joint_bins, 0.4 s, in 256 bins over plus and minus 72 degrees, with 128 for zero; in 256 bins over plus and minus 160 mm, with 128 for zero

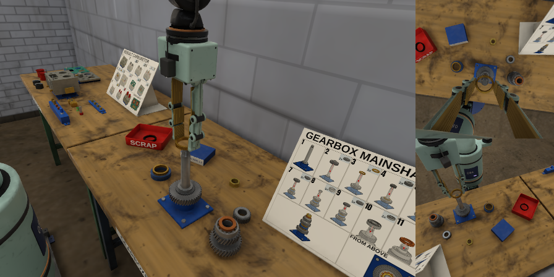R joints 20 16 132 1 31 -22, 510 -174 254, 1 1 -100, 0 -100 -1, 58. Torso joints 153. Camera 168 -640 578, 58 64 -50, 76 -64 5

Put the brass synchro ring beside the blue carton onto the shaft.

128 129 129 128 126 128 70 128
